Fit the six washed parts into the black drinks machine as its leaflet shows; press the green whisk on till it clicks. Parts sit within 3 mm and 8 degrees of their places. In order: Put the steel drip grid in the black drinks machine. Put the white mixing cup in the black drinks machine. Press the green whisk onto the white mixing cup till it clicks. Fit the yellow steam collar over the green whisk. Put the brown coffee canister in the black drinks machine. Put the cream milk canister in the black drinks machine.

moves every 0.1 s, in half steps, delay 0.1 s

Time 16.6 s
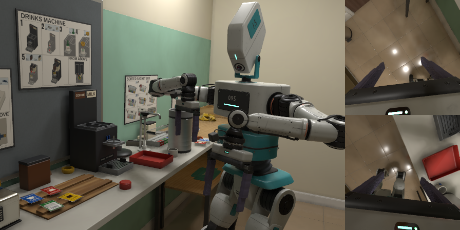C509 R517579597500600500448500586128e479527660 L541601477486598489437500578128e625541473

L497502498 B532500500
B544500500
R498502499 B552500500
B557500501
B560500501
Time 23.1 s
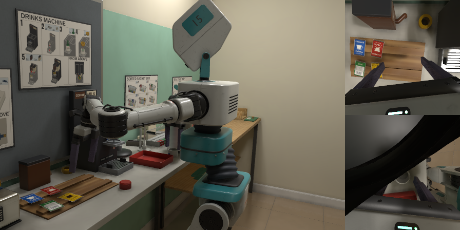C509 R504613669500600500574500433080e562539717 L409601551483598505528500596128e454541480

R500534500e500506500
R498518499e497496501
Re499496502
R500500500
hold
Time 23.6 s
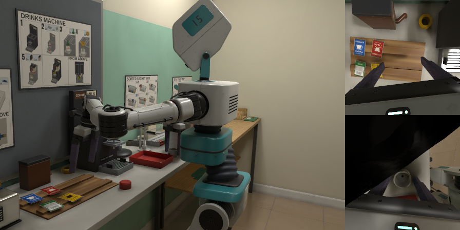C509 R504619669500600500574500433080e561541717 L409601550484599505528500596128e454541480

R500500500500500500460
R500500500500500500460
R500500500500500500460
hold
R500500500500500500460
R500500500500500500490
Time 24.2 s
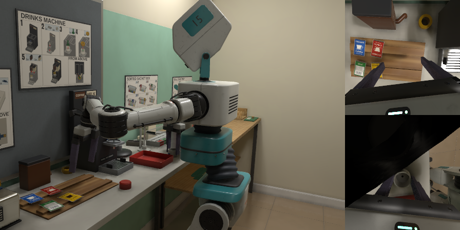C509 R504619669500600500574500433057e561541717 L409601551483598505528500596128e454541480

R498494499500500500490
R498468495500500500490
R494442483500502500500
R474432456500516500500
R451432432500534500500
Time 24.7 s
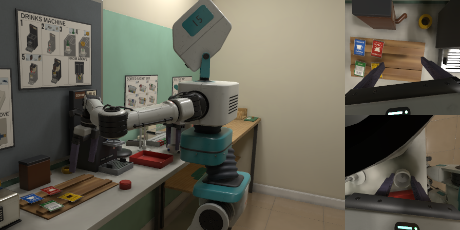C509 R503610666500600500572500431057e560539717 L410601551483598505528500596128e454541480

R432440421500552500500
R419446420498564499500
R415448423498570499500
R411450425499574502500e390468443 Le500498500
R410450427501574503500
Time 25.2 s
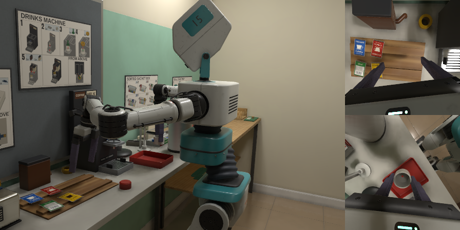C509 R484595647501600500531500405057e527535708 L409601551483598505528500596128e454541480

R410450427499570502500
R408454426499560502500
R408456426499548502500
R410458423500534504500
R412462419500522504500
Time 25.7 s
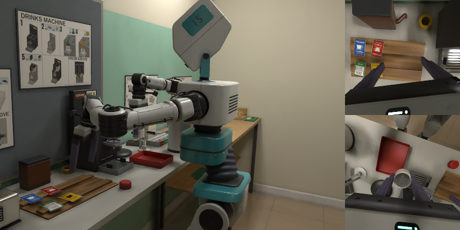C509 R457581624501600500468501405057e501526686 L409601551483598505528500596128e454541480

R411466418499516502500
R413472426499512502500
R424490455500508504500
R440506485
R465508501
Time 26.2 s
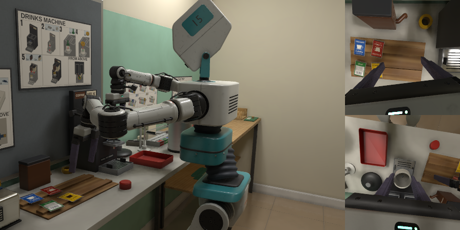C509 R436574606501600501456501410057e488520658 L409601550483598505528500596128e454541480

hold
R498502503
hold
hold
hold
R500506500
